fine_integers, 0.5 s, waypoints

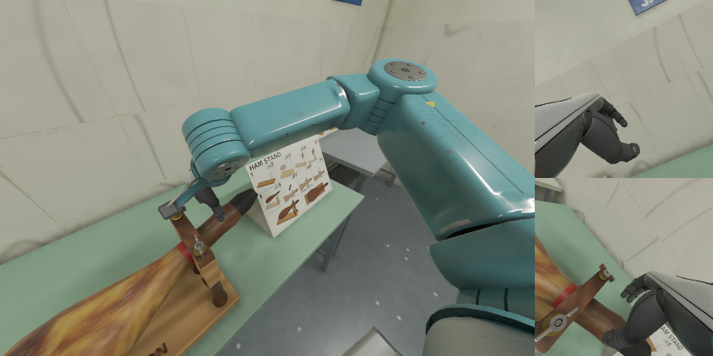R 462 -67 315, 3 -12 -99, 97 25 0, 66, tips 15 7 124, 21 87 125, 4 88 125. L 567 379 387, 62 -12 -77, -75 -36 -55, 22, tips 15 -21 124, 15 -73 126, 7 -44 74. Base. Head -28 37. Camera 145 -41 616, 70 -38 -60, -48 -88 0
46178,-6689,31451,18591,24084,-1138,6565,1518,657,12448,2087,8673,12540,418,8771,12523,56680,37869,38716,-22058,15877,-8884,2176,1504,-2145,12424,1492,-7251,12571,650,-4392,7421,0,0,0,-4968,6497

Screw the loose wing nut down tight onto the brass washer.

46337,-7465,24033,18688,24007,-1172,6614,1533,611,12447,2078,8695,12539,415,8801,12545,56698,37850,38727,-22058,15877,-8884,2145,1488,-2152,12424,1443,-7254,12569,647,-4403,7443,1,16,2,-4965,6497
